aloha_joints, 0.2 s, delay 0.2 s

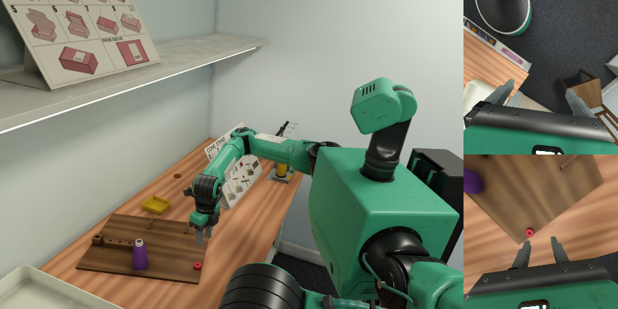R joints 71 56 -83 125 -104 88 106, 454 -234 115, 0 0 -100, -61 -80 0, 43. L joints 3 117 11 108 120 -94 21, 433 489 427, 0 0 -100, 0 100 0, 110. Torso joints 614. Base. Camera 491 679 881, -11 -89 -43, -99 8 8
[0.053, 2.041, 0.195, 1.887, 2.094, -1.643, 0.370, 1.00, 1.238, 0.981, -1.452, 2.181, -1.811, 1.542, 1.842, 0.39, 0.614, 0.000, 0.000, 0.000]

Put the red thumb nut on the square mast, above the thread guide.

[0.055, 2.039, 0.194, 1.888, 2.094, -1.643, 0.370, 1.00, 1.173, 0.868, -1.492, 2.084, -1.909, 1.490, 1.868, 0.39, 0.615, 0.000, 0.000, 0.000]
